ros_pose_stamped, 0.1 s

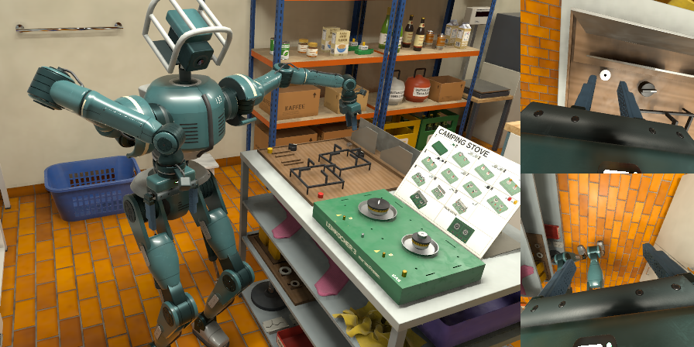R 389 -304 1036, 0 0 -100, 0 -100 0, 110. L 129 831 929, 9 23 -97, 92 -39 0, 36. Base. Camera 1228 -849 1662, -63 63 -45, 69 72 4
right_pose: {position: {x: 0.3887, y: -0.3038, z: 1.0361}, orientation: {x: -1.000, y: 0.000, z: 0.000, w: 0.000}}
right_gripper: {position: 0.1100}
left_pose: {position: {x: 0.1286, y: 0.8308, z: 0.9290}, orientation: {x: -0.827, y: -0.549, z: -0.102, w: 0.070}}
left_gripper: {position: 0.0355}
base: {forward: 0.0000, left: 0.0000, turn_left: 0.000}

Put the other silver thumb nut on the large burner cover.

right_pose: {position: {x: 0.3888, y: -0.3040, z: 1.0361}, orientation: {x: -1.000, y: 0.000, z: 0.000, w: 0.000}}
left_pose: {position: {x: 0.1286, y: 0.8308, z: 0.8880}, orientation: {x: -0.827, y: -0.549, z: -0.102, w: 0.070}}
base: {forward: 0.0001, left: -0.0001, turn_left: 0.000}
